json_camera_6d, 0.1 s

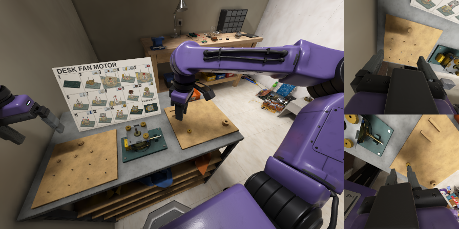R 36 -3 460, -1 69 72, 44 -65 62, 31. L -415 59 360, 0 70 72, 92 -28 27, 94. Base. Head -23 46. Camera 477, 0 -70 -72
{"right": {"position": [0.036, -0.003, 0.460], "rotation": [-0.900, -0.320, 0.296, 0.436, -0.649, 0.624], "gripper": 0.031}, "left": {"position": [-0.415, 0.059, 0.360], "rotation": [-0.390, -0.661, 0.641, 0.921, -0.281, 0.271], "gripper": 0.094}, "base": [0.000, 0.000, 0.000], "head": [-0.401, 0.801]}

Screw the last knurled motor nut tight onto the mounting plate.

{"right": {"position": [0.073, 0.005, 0.473], "rotation": [-0.986, 0.120, -0.117, -0.167, -0.711, 0.683], "gripper": 0.031}, "left": {"position": [-0.415, 0.059, 0.360], "rotation": [-0.390, -0.661, 0.641, 0.921, -0.281, 0.271], "gripper": 0.094}, "base": [0.000, 0.000, 0.000], "head": [-0.400, 0.801]}
